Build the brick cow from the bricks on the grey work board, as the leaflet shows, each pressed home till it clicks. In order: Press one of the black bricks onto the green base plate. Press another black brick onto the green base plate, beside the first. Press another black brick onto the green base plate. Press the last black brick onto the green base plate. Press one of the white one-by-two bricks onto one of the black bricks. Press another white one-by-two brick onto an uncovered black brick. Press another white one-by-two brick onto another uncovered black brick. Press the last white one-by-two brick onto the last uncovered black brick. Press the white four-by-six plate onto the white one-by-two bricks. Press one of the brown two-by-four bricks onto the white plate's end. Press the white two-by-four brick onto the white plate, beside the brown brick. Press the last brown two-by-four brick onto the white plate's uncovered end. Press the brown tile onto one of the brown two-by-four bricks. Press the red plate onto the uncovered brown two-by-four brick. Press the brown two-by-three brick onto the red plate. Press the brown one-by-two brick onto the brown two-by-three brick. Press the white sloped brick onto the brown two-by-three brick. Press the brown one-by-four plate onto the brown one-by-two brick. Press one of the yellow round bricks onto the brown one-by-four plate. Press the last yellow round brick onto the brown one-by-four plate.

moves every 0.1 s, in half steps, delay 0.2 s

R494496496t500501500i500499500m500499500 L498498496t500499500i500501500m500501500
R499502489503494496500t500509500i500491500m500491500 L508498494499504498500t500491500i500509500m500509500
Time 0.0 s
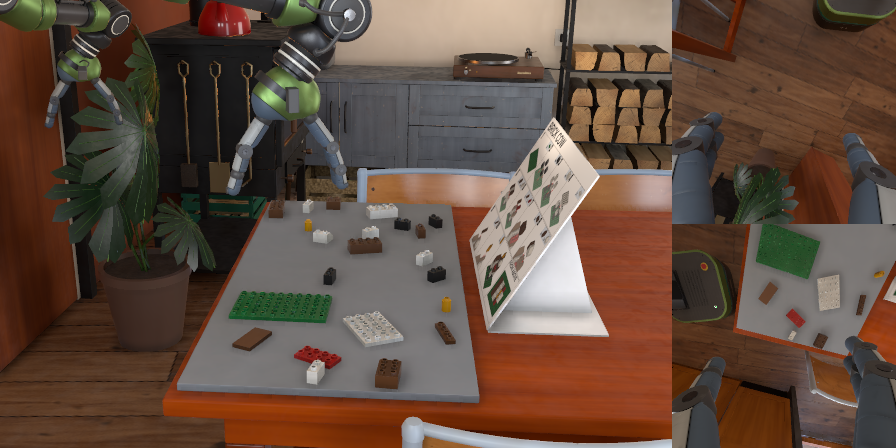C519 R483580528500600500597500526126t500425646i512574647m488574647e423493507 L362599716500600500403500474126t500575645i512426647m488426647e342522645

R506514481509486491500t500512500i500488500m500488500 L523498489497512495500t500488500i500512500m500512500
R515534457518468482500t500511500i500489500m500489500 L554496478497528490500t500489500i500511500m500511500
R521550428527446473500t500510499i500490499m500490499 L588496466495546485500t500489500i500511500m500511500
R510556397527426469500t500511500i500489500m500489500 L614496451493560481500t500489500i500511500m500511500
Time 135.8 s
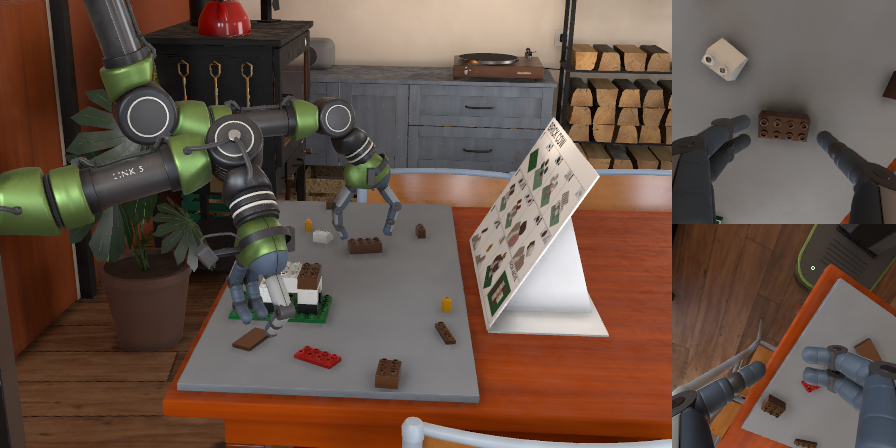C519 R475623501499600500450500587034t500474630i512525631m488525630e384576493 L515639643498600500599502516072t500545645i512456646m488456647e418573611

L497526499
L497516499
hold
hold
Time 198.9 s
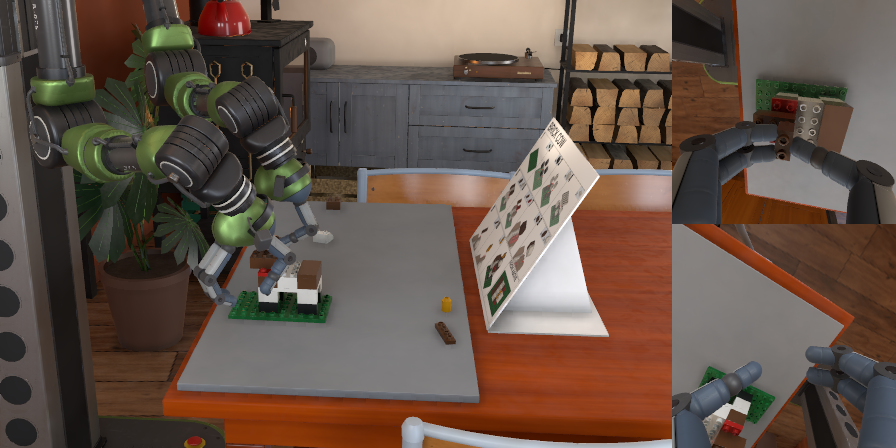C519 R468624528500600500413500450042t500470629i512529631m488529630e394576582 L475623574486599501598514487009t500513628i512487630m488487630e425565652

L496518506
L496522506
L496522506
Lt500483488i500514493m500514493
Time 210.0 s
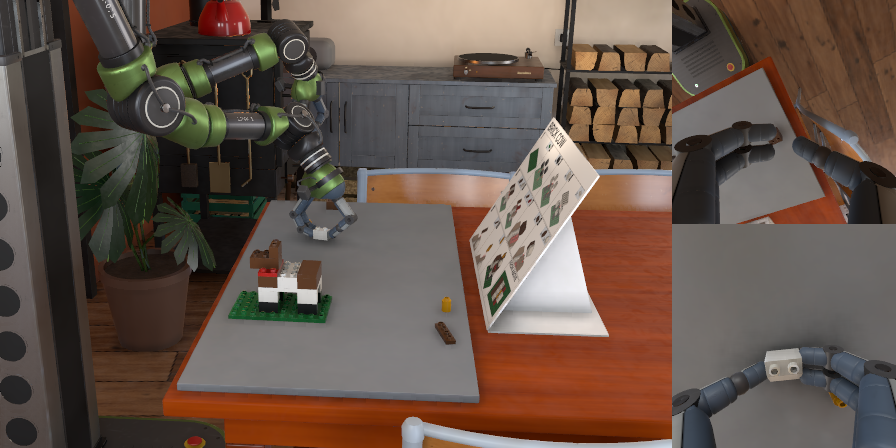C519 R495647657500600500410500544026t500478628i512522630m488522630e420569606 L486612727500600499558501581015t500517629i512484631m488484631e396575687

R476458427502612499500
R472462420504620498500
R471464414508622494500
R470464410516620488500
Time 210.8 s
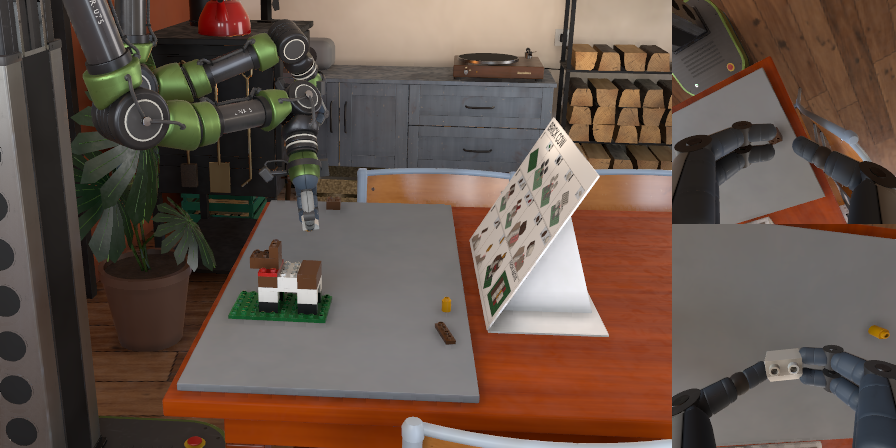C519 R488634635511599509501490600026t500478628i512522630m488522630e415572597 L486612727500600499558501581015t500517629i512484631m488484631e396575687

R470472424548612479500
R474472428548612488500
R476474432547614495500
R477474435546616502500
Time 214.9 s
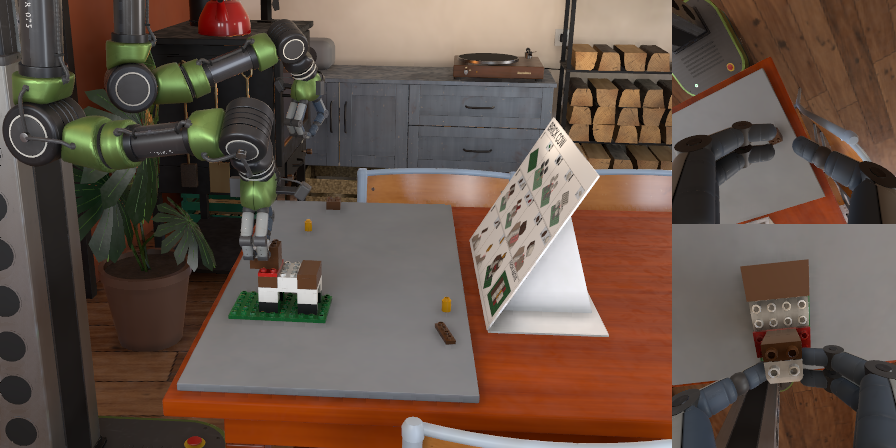C519 R470626575501600498488498401026t500479627i512521629m488522629e385575584 L486612727500600499558501581015t500517629i512484631m488484631e396575687

R499498498t500498501i500501501m500501500 L499474498
Rt500497500i500502500m500502500 L500472500
R499498498t500497500i500503500m500503500 L500480500
R499492498
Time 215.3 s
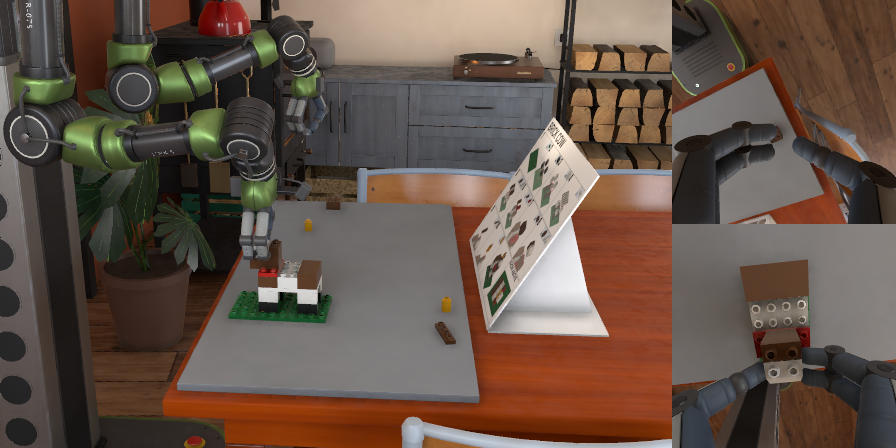C519 R470626575501600498487498401029t500477628i512523630m488523629e385575584 L486609727500600500558500581015t500517629i512484631m488484631e396575688

R497476499
R497458499
R498444501 L497498499
R498440501t500499500i500501500
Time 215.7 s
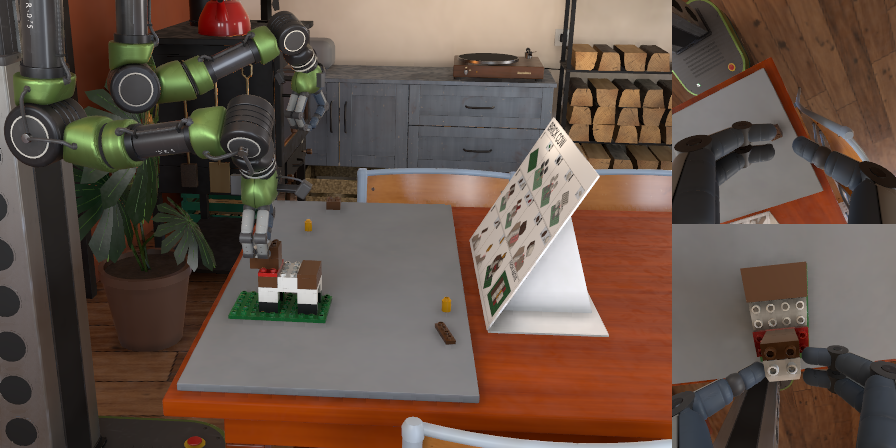C519 R470624575501600498488499401034t500474628i512525630m488525629e385575584 L486608727500600500558500581015t500517629i512484631m488484631e397575688

R498454501t500498501i500502501m500501501
Rm500502501
Rt500498501
hold
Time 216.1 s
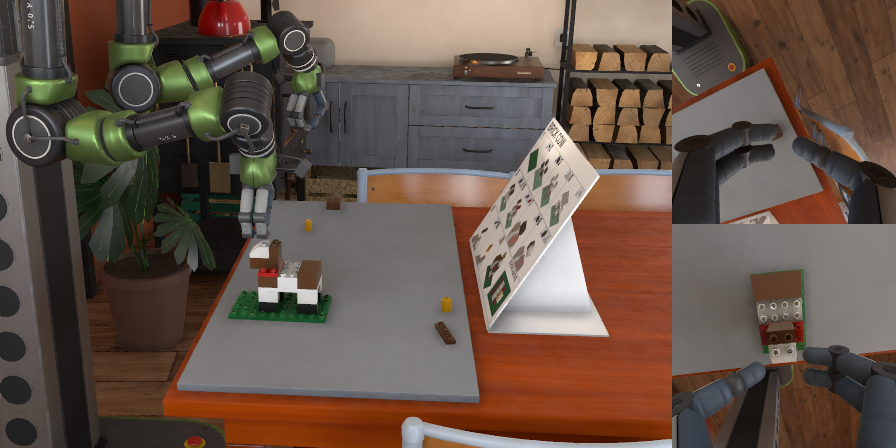C519 R470616575501600498488498401036t500473628i512526630m488526630e386575583 L486607727500600500558500581015t500517629i512484631m488484631e397575688

Rt500499501
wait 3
L496500502
R498500501
hold
L498498501
hold
hold
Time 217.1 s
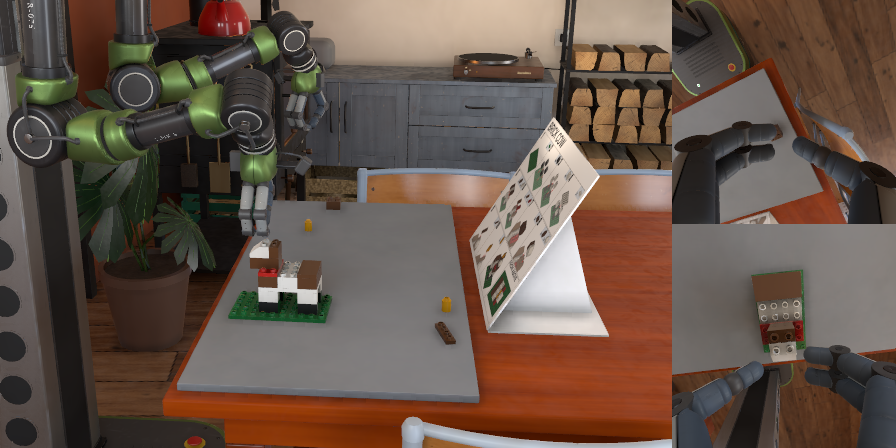C519 R470615575501600498488499401038t500471630i512527631m488527630e386575583 L486608727500600500558501581015t500517629i512484631m488484631e397575688

B500503500
B500514500
B500529500
B501543500
B501553500
B501559500
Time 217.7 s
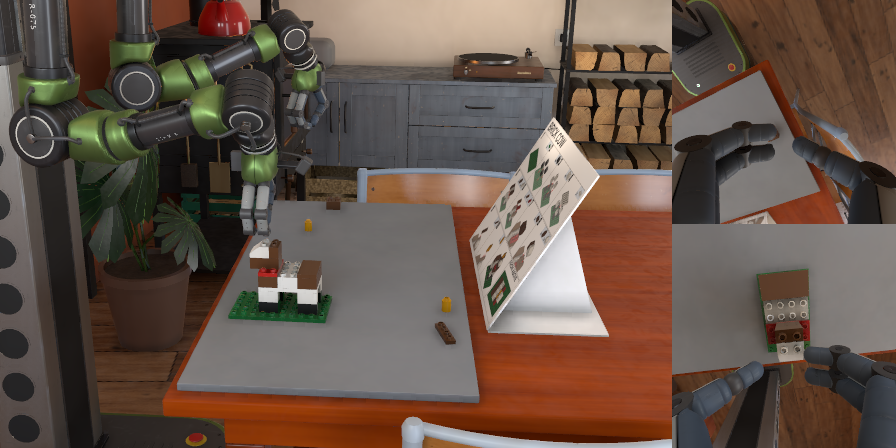C519 R470616579501600499487499401038t500471630i512527631m488527630e387575589 L487607731500600500558500581015t500517629i512484631m488484631e397575693

B501558500
B501552500
B500541501
B500527501
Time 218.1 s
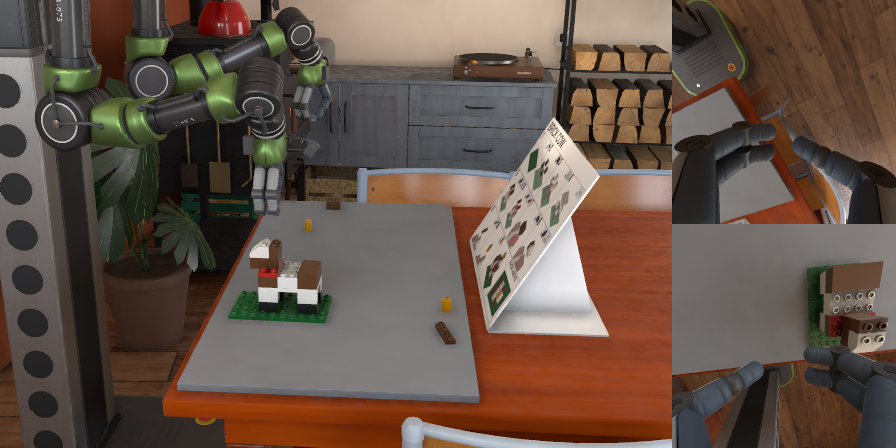C519 R473615604501600498488498401038t500471630i512527631m488527630e389575611 L489608756500600499558501581015t500517629i512484631m488484631e400575716

B500512500
hold
hold
hold
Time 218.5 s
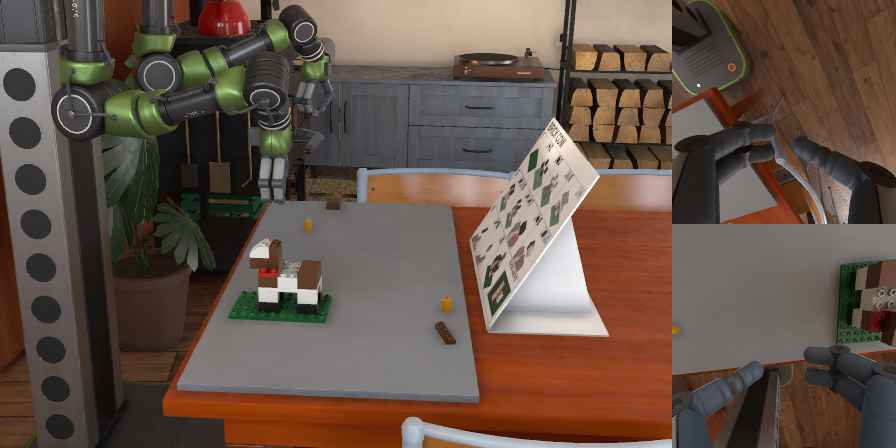C519 R474615617501600498488498401038t500471630i512527631m488527630e391575624 L490608769500600499558501581015t500517629i512484631m488484631e401575728

hold
hold
R497498504
hold
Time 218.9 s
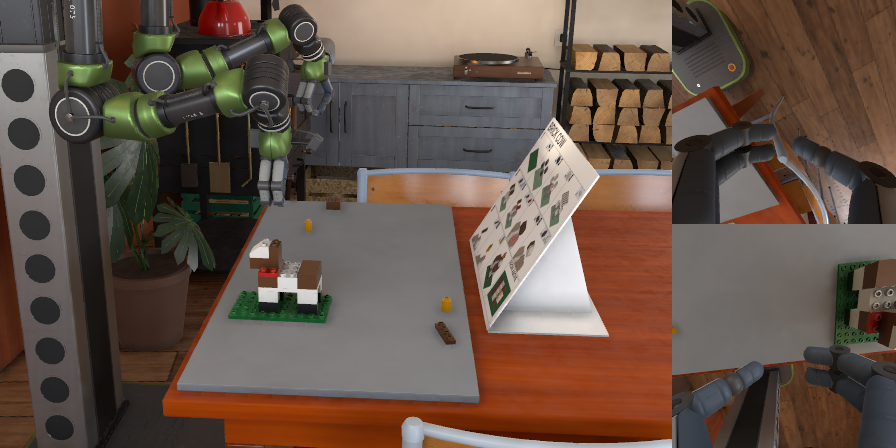C519 R474616615501600499488499401038t500471630i512527631m488527630e391575623 L490607767500600500558500581015t500517629i512484631m488484631e401575728

hold
hold
R497504499 L497504499
R498516501e500518500 L498516501e500518500
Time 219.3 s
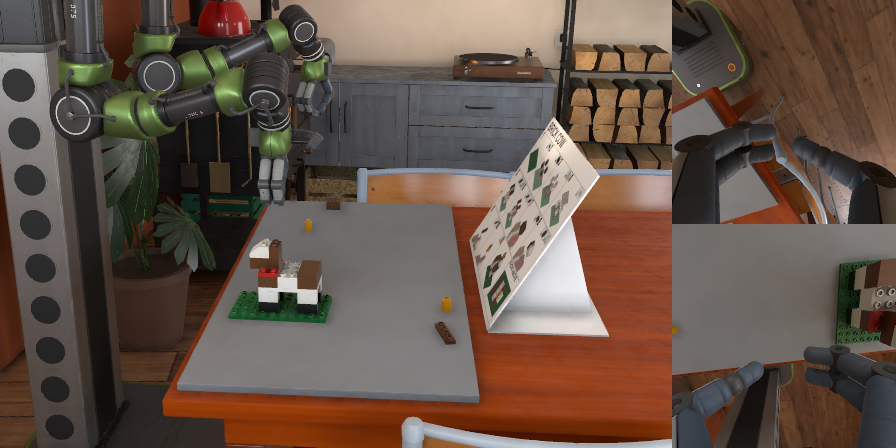C519 R474615616501600498488498401038t500471630i512527631m488527630e390575624 L490607768500600499558501581015t500517629i512484631m488484631e401575728

R498536501e500536500 L498536501e500536500
R498554501e500552500 L498554501e500552500
R498564501e498558501 L498564501e497558499
R497566499e498558501 L497564499e497558499
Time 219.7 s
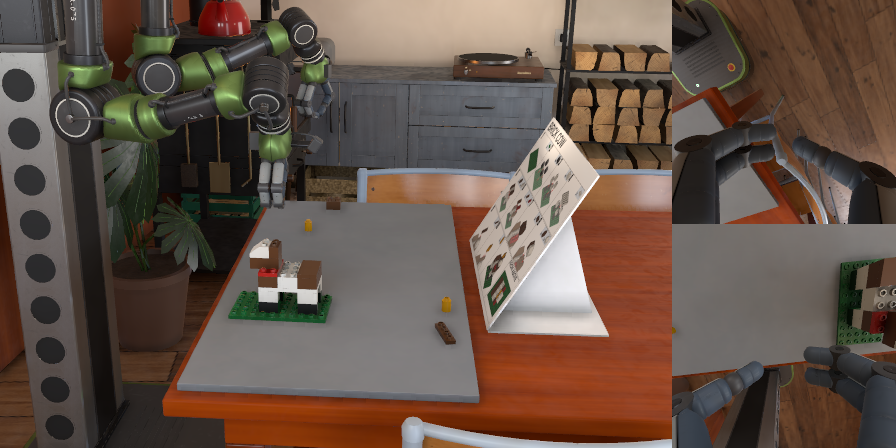C519 R474618616501600498488499401038t500471630i512527631m488527630e390577624 L490610768500600500558500581015t500517629i512484631m488484631e401577728

R497558499e500558500 L497556499e500558500
R497540499e502552499 L497538499e503552501
hold
R500506500
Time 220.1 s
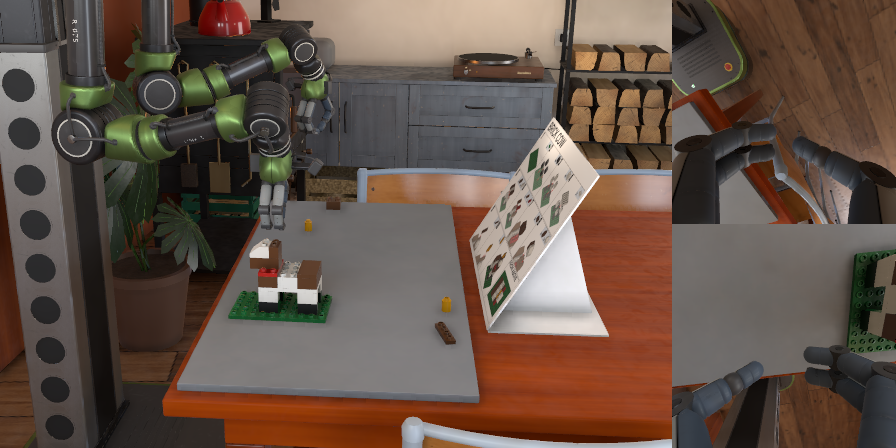C519 R474628616500600499488499401038t500471630i512527631m488527630e390586624 L490620768500600500558501581015t500517629i512484631m488484631e401586728

hold
hold
hold
R511498486500506500500t500509500i500492500m500492501
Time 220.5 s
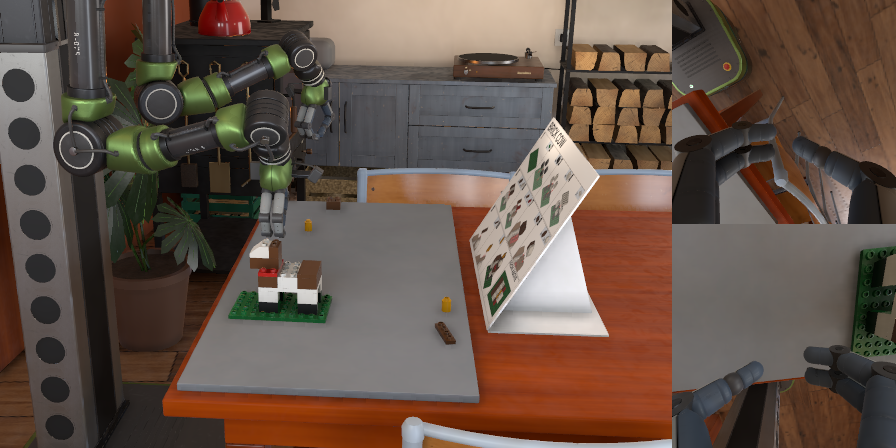C519 R474630616501600498488499401038t500471630i512527631m488527630e390590624 L490622768500600500558500581015t500517629i512484631m488484631e401591728

R528496471500516500500t500501500i500499500m500500501
R556492442502530499500t500505498i500496499m500497499
R581488419504544498500t500505500i500495500m500495500
R600486398504554498500t500505500i500495500m500495500
R610486387504560498500t500504501i500496501m500495501
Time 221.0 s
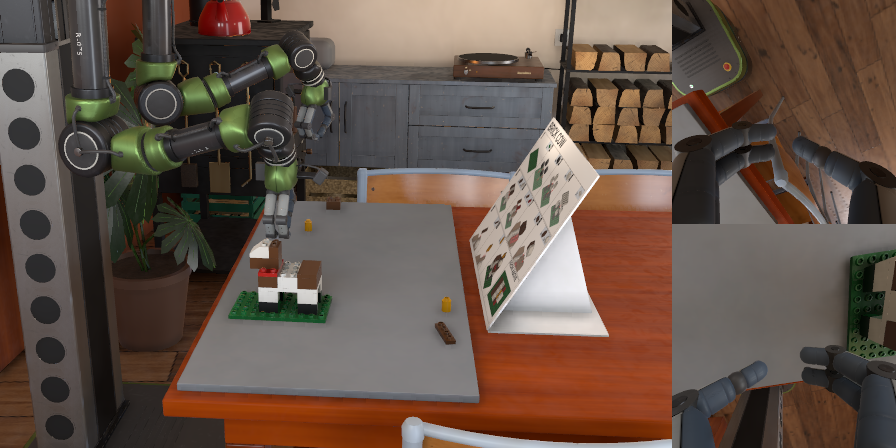C519 R478630612500600499481499402032t500475629i512524630m488524631e394591623 L490622768500600499558500581015t500517629i512484631m488484631e401591728

R612488383502562499500i500499500m500498500
R614490382501562497500t500504498i500497499m500497499
R612502383501562497500t500502500i500497500m500497500
R613516385503562496500t500503498i500497499m500497499 L498500501
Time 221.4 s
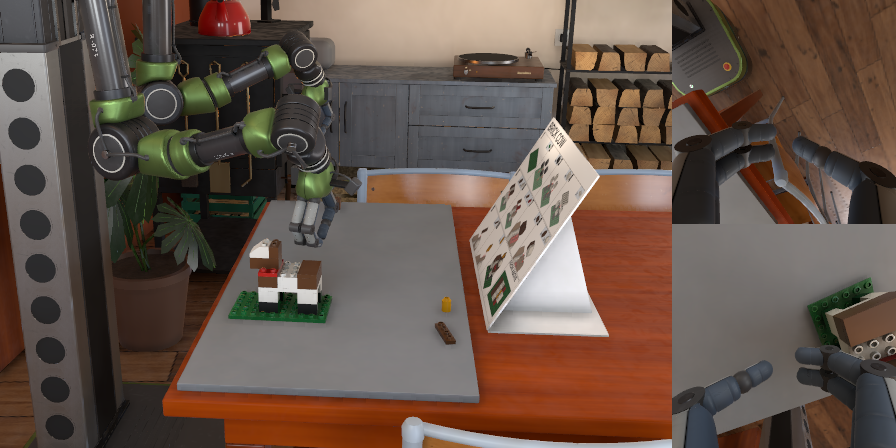C519 R495628596501600501452501412021t500481630i512519631m488519631e410590616 L490622768500600500558500581015t500517629i512484631m488484631e401591728

R611530386502562495500t500500501i500499500m500498500
R611536386502562495500
R611538386500562496500
R611538386500562496500
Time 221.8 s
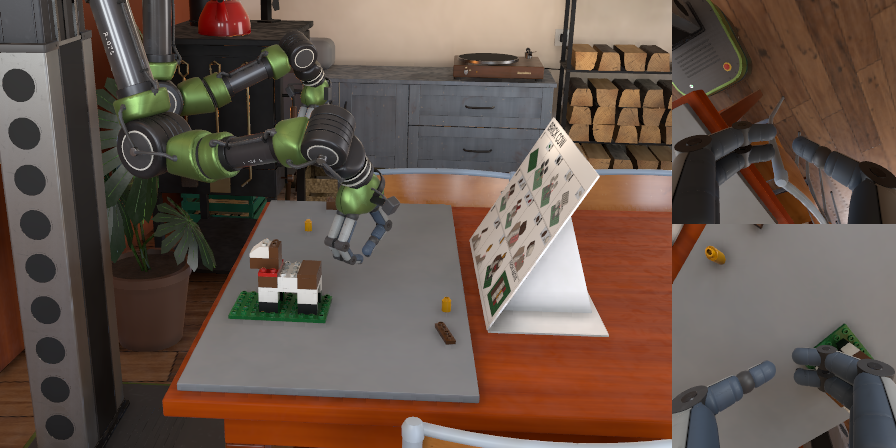C519 R513630578502600503426503433015t500484628i512516630m488516630e424586607 L490623768500600500558500581015t500517629i512484631m488484631e401591728

R609538389499562494500
R602536395497558495500
R583530415497548495500
R561520437498536496500
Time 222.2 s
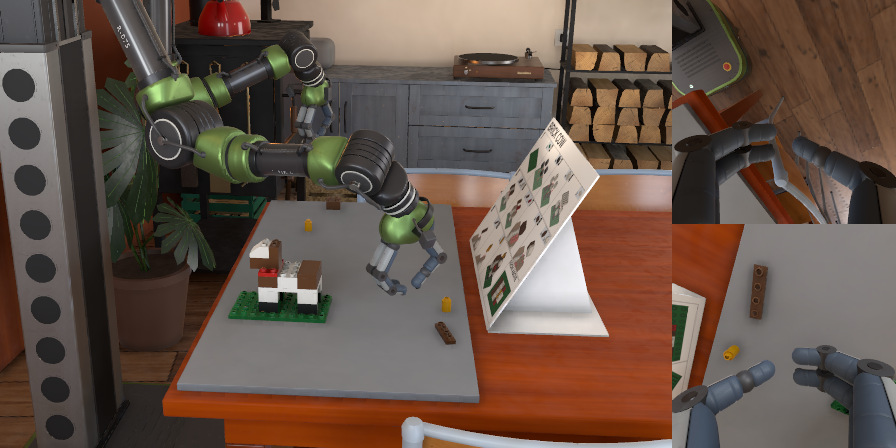C519 R531636559504600503408505462016t500483630i512516630m488516630e439579596 L490623768500600500558500581015t500517629i512484631m488484631e401591728

R533512466
R514504484
hold
hold
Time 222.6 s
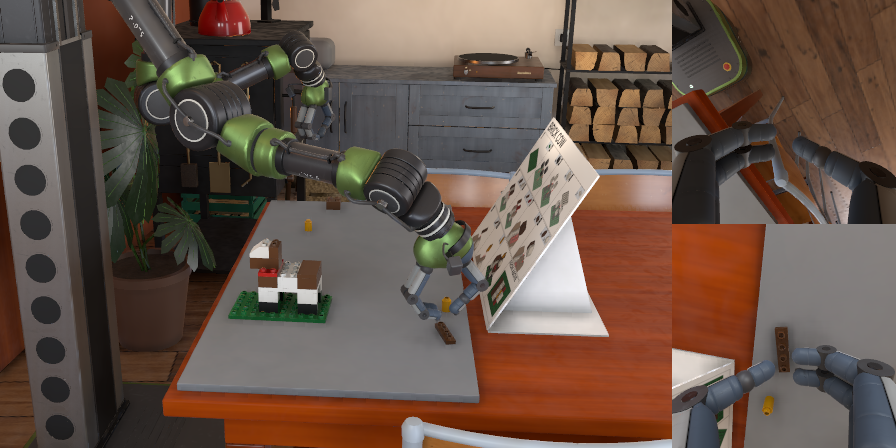C519 R542641548506600502402506483016t500483630i512516630m488516630e450570589 L490623768500600500558500581015t500517629i512484631m488484631e401590728

R499498503
hold
hold
hold
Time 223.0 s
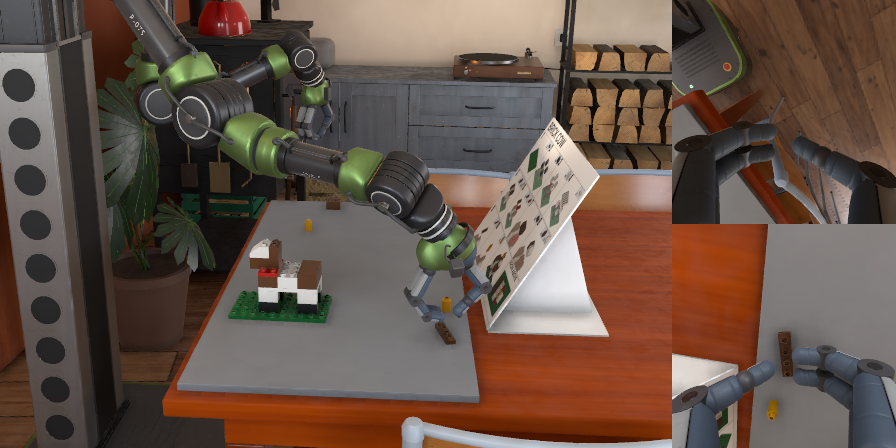C519 R543641547506600501401506485016t500483630i512516630m488516630e450569589 L490623768500600500558500581015t500517629i512484631m488484631e401590728

R500498504
hold
hold
hold
hold
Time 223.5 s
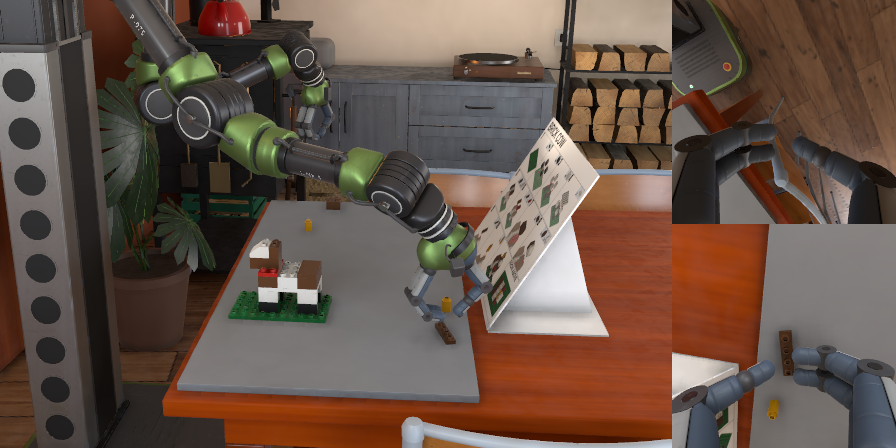C519 R543641547506600501401507484016t500483630i512516630m488516630e450569589 L490623768500600500558500581015t500517629i512484631m488484631e401591728

R496510500
R493524499
R493532499
R496532500
R498524501
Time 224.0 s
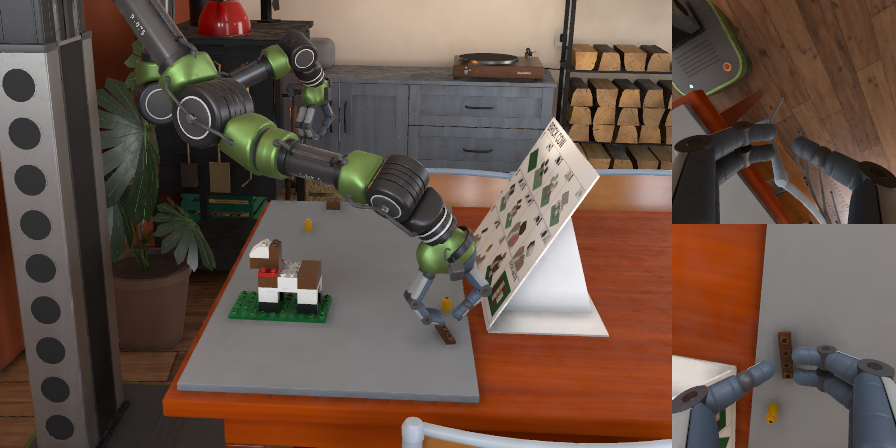C519 R543643547506600501401507484016t500483630i512516630m488516630e450569589 L490623768500600500558500581015t500517629i512484631m488484631e401591728

R498516501
hold
hold
hold
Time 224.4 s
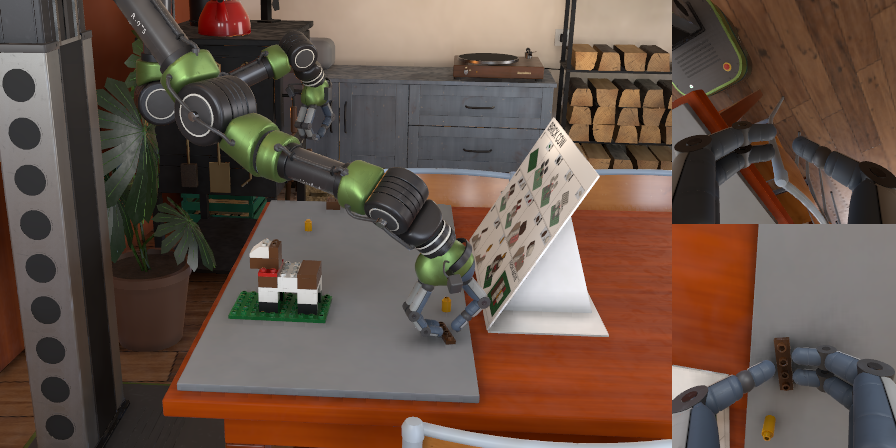C519 R543647547506600501401506484016t500483630i512516630m488516630e451568588 L490623768500600500558500581015t500517629i512484631m488484631e401591728

hold
Rt500505500i500496500m500495500
R498500501499502498500
Rt500505500i500496500
Rt500505500i500496500m500495500
Rt500505500i500496500m500495500
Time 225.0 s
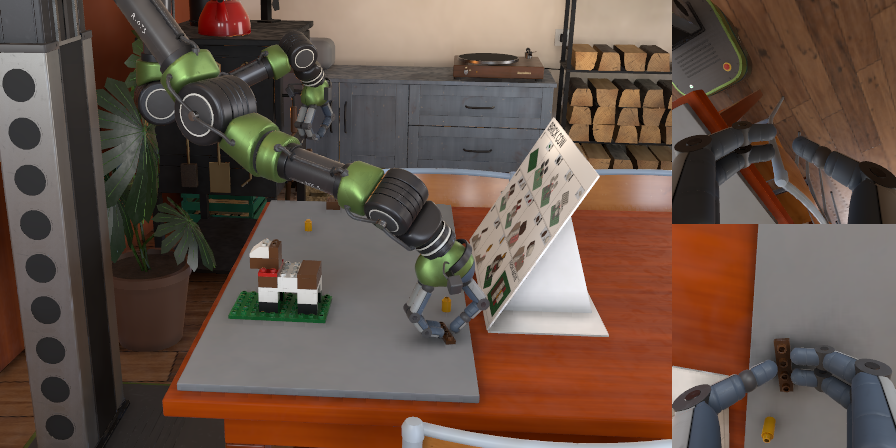C519 R543648547507600501401507485010t500486630i512514630m488513630e451568588 L490623768500600500558500581015t500517629i512484631m488484631e401590728

Rt500505500i500496500m500495500
Rt500500499i500496501m500501500
R498498501t500502498i500499499m500498498
Rt500503497i500498498m500497497
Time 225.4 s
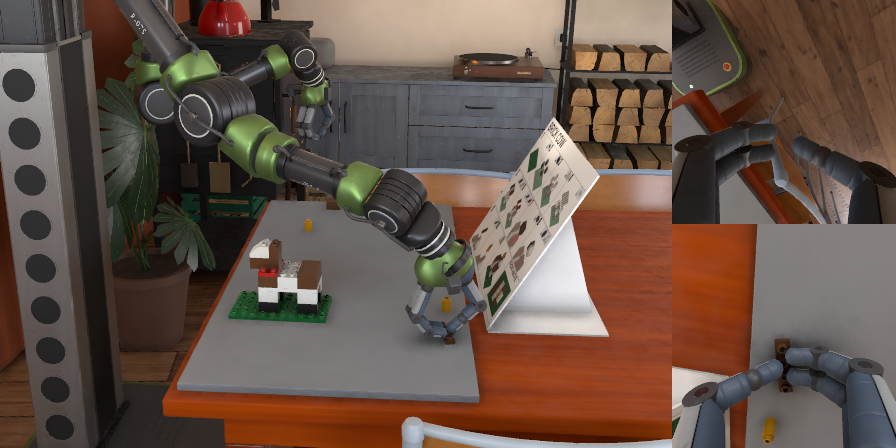C519 R543648547507600501401507485002t500491630i512510630m488509631e451568588 L490623768500600500558500581015t500517629i512484631m488484631e401590728

Rm500497499
Rt500504499m500497499
Rt500504498i500497498m500496498
hold
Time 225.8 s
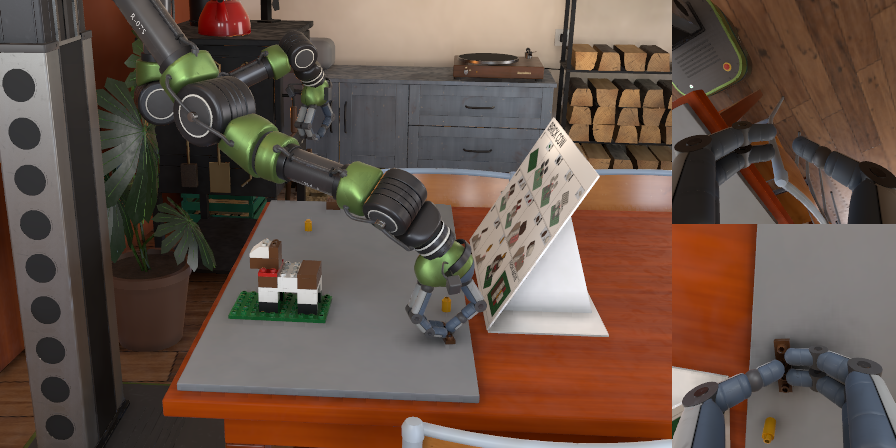C519 R543648547507600501401507485001t500492628i512510630m488509630e451568588 L490623768500600500558500581015t500517629i512484631m488484631e401591728

R498496501t500505497i500496498m500495497
hold
R496490502
R493478503t500506496i500495497m500494496
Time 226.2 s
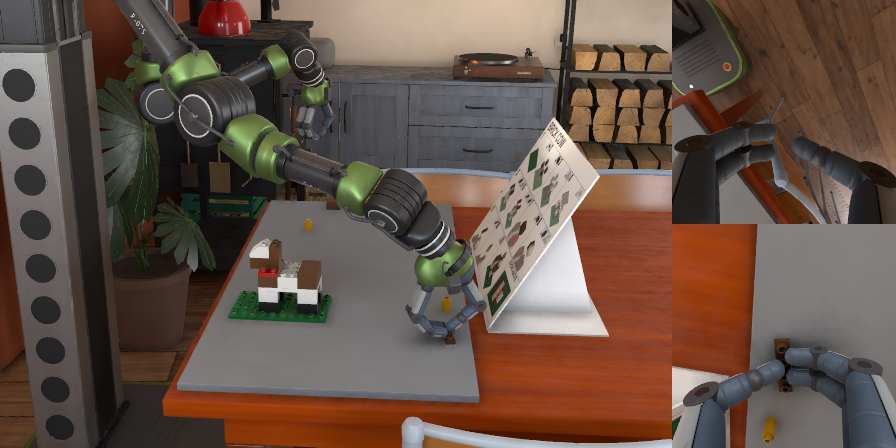C519 R543648547507600501401507485000t500492629i512510630m488509631e451568588 L490623768500600500558500581015t500517629i512484631m488484631e401591728

R485462505500502500500
R455448517500506500500
R421438530500510500500
R388434543500512500500
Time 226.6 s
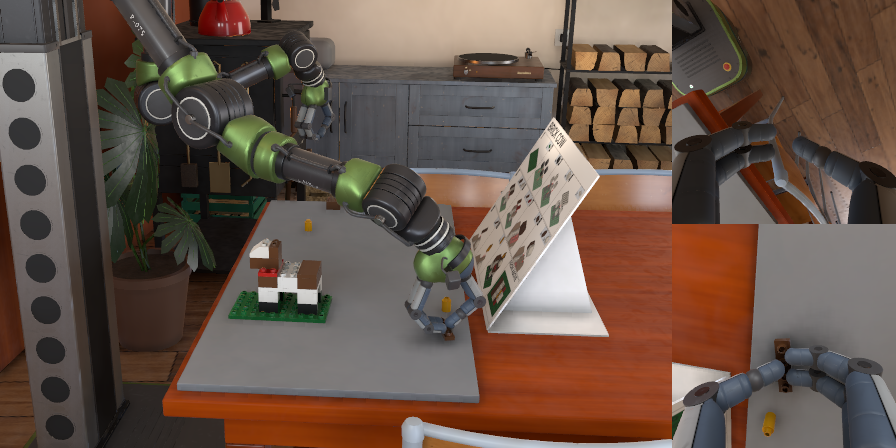C519 R542645547507600501401507485000t500492629i512510630m488509630e449570589 L490623768500600500558500581015t500517629i512484631m488484631e401591728

R371432550500514500500
R362434554501516502500t500507496m500493497
R360436555501516502500
R358438556501516502500
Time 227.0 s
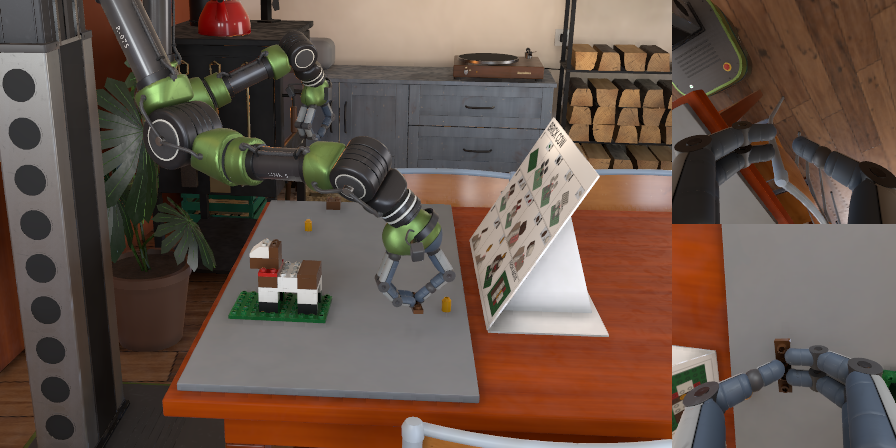C519 R528635552508600500401508491000t500492629i512510630m488509630e434581598 L490623768500600500558500581015t500517629i512484631m488484631e401591728

R358438556501516502500
R357438554501516502500
R359438553501516502500
R361446552501516502500
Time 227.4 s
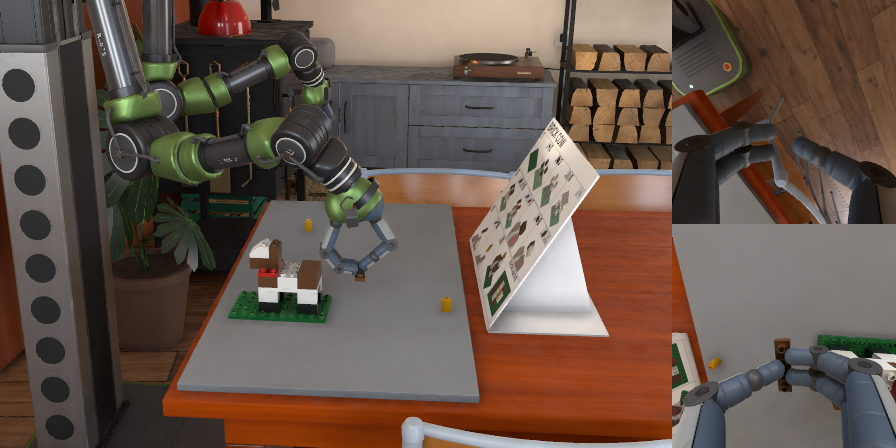C519 R506626561508600499400508500000t500492629i512510630m488509631e415589610 L490623768500600500558500581015t500517629i512484631m488484631e401591728

R369456550501516502500
R391472542501512502500
R420486532501510502500
R453496518
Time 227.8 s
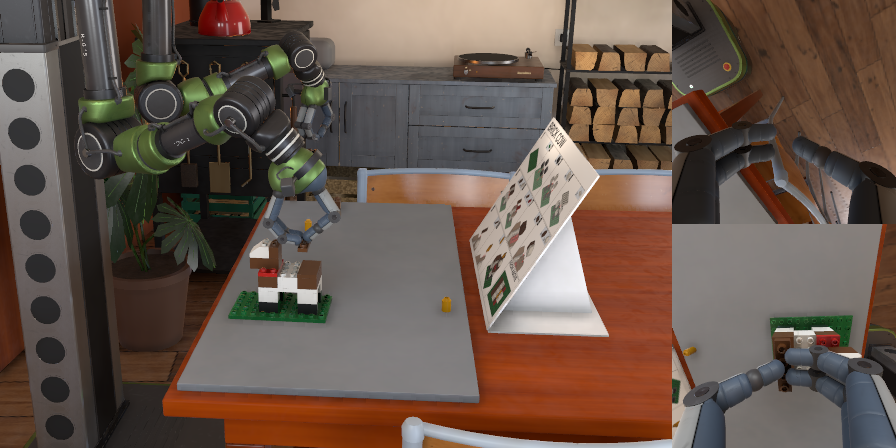C519 R485617569508600499401508508000t500492629i512510630m488509631e399591621 L490623768500600500558500581015t500517629i512484631m488484631e401591728

hold
R490500503
R496500500
hold
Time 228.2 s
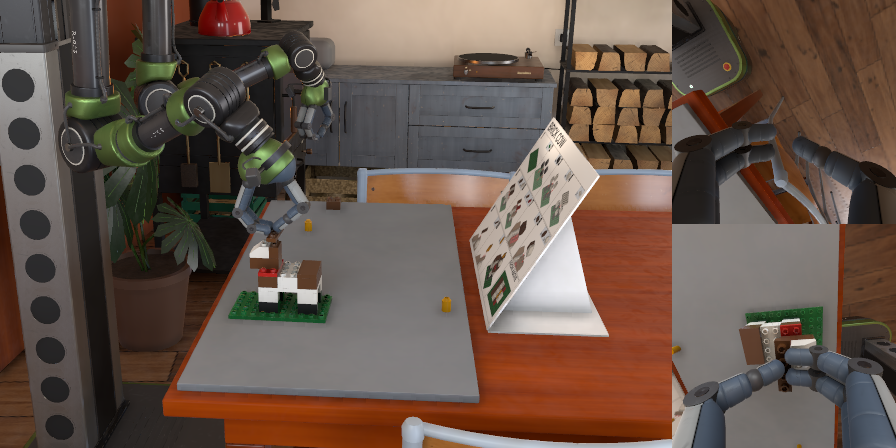C519 R475615573507600499401507513000t500492629i512510630m488509631e391590628 L490623768500600500558500581015t500517629i512484631m488484631e401591728

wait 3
R497500499
hold
hold
R497504499501496493500
R500510500500492487500
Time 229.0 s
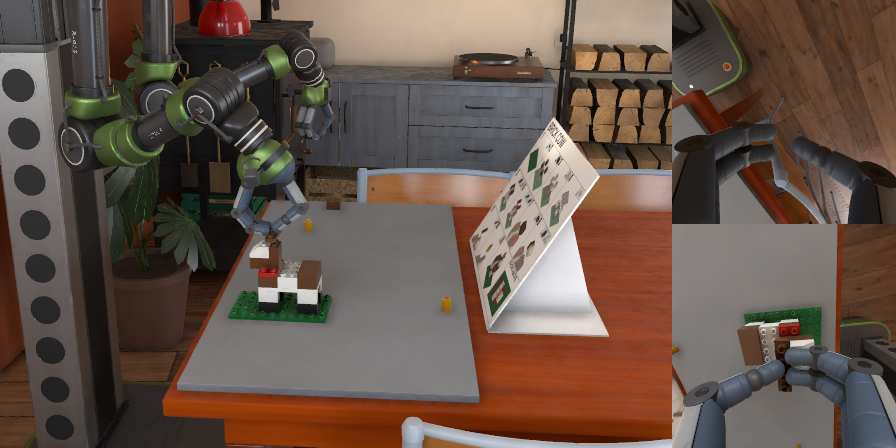C519 R474615573507600499401507513000t500492629i512510630m488509631e391590628 L490623768500600500558500581015t500517629i512484631m488484631e401591728

R500512500500492487500t500508495i500496499m500493496
R498512501500494491500
R498512501
R498514501
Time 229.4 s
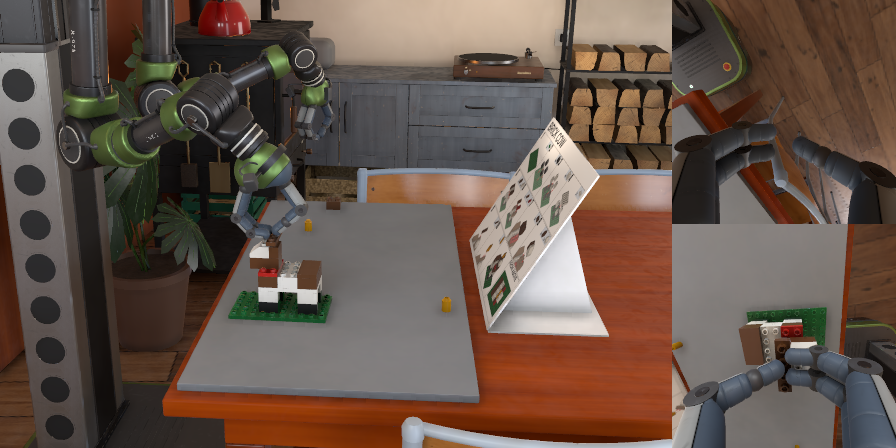C519 R475617573512599499401512509000t500492629i512510631m488509631e390590630 L490623768500600500558500581015t500517629i512484631m488484631e401591728

R496518502496500500500i500494497
R495522503494500501500
R493526503492502502500
R494524505492502502500
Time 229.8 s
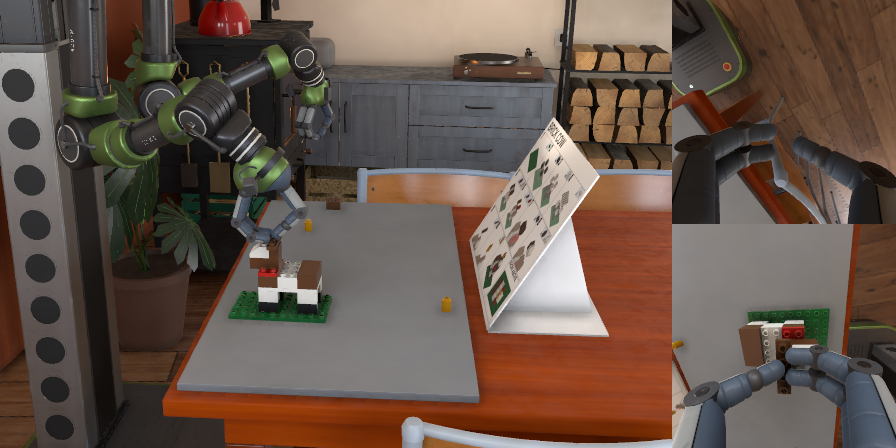C519 R475618573514599498401514508000t500492629i512510631m488508630e389590630 L490623768500600500558500581015t500517629i512484631m488484631e401590728

R493524503
hold
hold
hold
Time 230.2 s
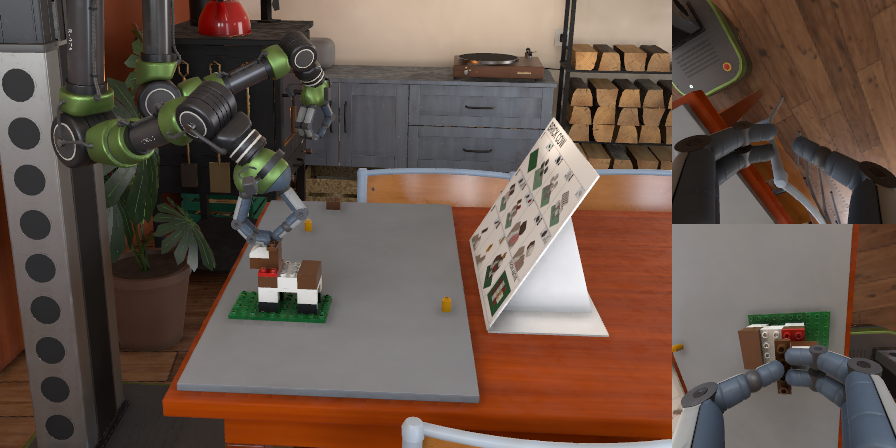C519 R475619573514599494401515509001t500491628i512510631m488508630e387589632 L490623768500600499558501581015t500517629i512484631m488484631e401590728

R496512500501500502500t500506498i500496498m500496498
R497502499500500500500t500502499i500499499m500498499
Rt500499500i500501500m500501500
R497500499t500498500i500502500m500502500
Rt500496500i500504500m500504500
R497494499t500495500i500505500m500505500
